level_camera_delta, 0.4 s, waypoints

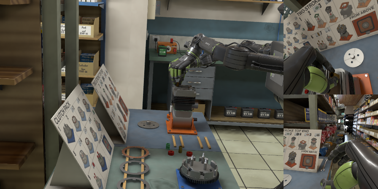R 216 397 1909, -48 62 -61, -85 -49 18, 47, tips 15 16 124, 21 78 126, 4 78 126, -13 78 122, -28 80 109. L 192 387 1625, 1 100 0, 92 -1 39, 1, tips 15 -34 124, 16 -58 125, 7 -44 73, -10 -40 65, -21 -39 58. Base. Camera 611, 1 27 96, 100 -5 0

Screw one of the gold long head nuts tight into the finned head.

R500500501500500500501t500500500i500500500m500500500r500500500l500500500 L501500500500581500499t502479492i504522491m500500495r500500495l501500496 B500500500
